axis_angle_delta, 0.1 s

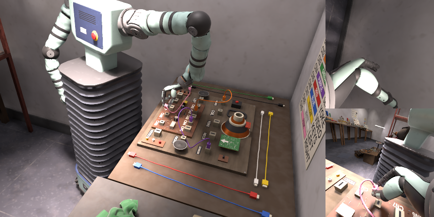R 33 -416 907, -44 -18 -88, -38 92 0, 3, tips 12 28 104, 14 50 106, 6 38 53. L 52 303 711, 94 1 35, -27 -61 74, 81, tips 13 10 103, 18 -89 104, 3 -90 105. Base. Camera -770 -1116 1613, 61 55 -56, 69 -72 4

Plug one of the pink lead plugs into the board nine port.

right position: -0.4 -0.3 -2.2; rotation: -0.28 0.49 0.83 1.2; gripper: 0.0; thumb: 0.2 1.5 -0.5; index: 0.2 -1.5 -0.6; middle: 0.0 0.0 0.1
left position: 0.0 0.0 0.0; thumb: 0.0 0.0 0.0; index: 0.0 0.0 0.0; middle: 0.0 0.0 0.0
base: 0.0 0.0 0.0
